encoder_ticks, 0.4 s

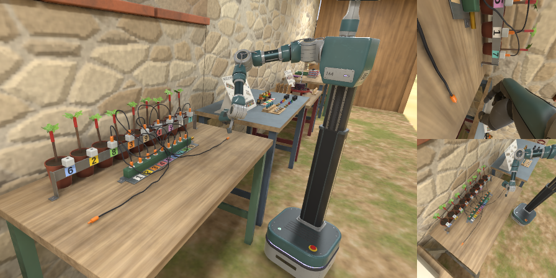R joints 71 57 -119 90 -121 107 -77, 315 -455 100, -77 -23 -60, 26 -96 3, 11, tips 15 28 124, 15 65 125, 6 44 74, -10 40 66, -22 39 60. Torso joints 829. Base. Camera 1420 433 558, -68 -64 -37, -70 71 6
2853,2702,696,3074,669,3260,1169,11,15,28,124,15,65,125,6,44,74,-10,40,66,-22,39,60,829,0,0,2048

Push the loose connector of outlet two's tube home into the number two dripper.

2825,2676,695,3034,669,3231,1165,11,15,28,124,15,66,125,6,44,74,-10,40,66,-21,39,60,829,0,0,2048
